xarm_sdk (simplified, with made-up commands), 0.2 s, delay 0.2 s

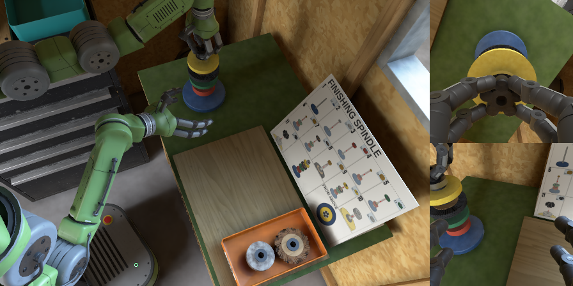R 548 -42 239, 86 5 -50, 6 -100 0, 116, tips 18 -66 147, 18 66 147, -18 66 147, -18 -66 147. L 703 110 243, 0 0 -100, -20 98 0, 10, tips 19 13 144, 18 -13 143, -18 -22 146, -18 23 146. Base. Camera 283 -482 1073, 28 34 -90, 80 -60 2
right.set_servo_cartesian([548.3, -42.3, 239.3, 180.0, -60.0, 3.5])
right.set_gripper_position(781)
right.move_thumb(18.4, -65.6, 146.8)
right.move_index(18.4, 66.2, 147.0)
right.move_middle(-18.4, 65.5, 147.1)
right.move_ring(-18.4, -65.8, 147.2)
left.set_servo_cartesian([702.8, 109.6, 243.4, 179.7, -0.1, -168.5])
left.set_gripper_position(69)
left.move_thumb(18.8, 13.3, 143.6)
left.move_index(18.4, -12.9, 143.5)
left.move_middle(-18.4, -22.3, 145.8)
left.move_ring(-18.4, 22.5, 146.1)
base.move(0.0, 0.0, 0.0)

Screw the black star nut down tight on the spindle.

right.set_servo_cartesian([547.9, -42.6, 239.4, 179.9, -60.0, 3.5])
right.move_thumb(18.4, -65.6, 146.9)
right.move_index(18.4, 66.3, 146.9)
right.move_middle(-18.4, 65.6, 147.0)
right.move_ring(-18.4, -65.9, 147.1)
left.set_servo_cartesian([702.4, 110.7, 244.3, 180.0, -0.3, -222.7])
left.set_gripper_position(0)
left.move_thumb(18.7, 7.8, 141.3)
left.move_index(18.4, -1.4, 138.6)
left.move_middle(-18.4, -2.1, 138.0)
left.move_ring(-18.4, 1.5, 138.2)
base.move(0.1, 0.0, 0.0)
